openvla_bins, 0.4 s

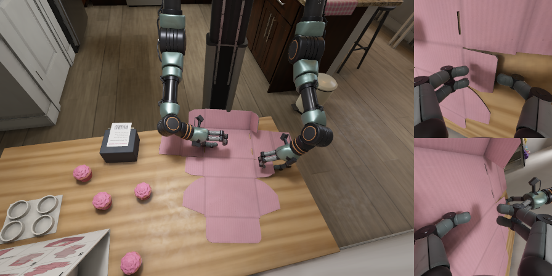R 60 23 830, 83 28 48, 55 -26 -80, 41, tips 0 -29 128, 12 30 131, -12 30 131. L 245 115 815, -45 53 72, 90 27 36, 44, tips 0 31 129, 12 -30 131, -12 -30 131. Base. Camera 1506, 6 -58 -81

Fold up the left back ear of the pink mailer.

128 128 128 128 128 128 108 128 128 128 128 128 128 128 128 128 113 126 122 128 120 134 89 128 128 128 128 128 128 128 128 128 128 128 128
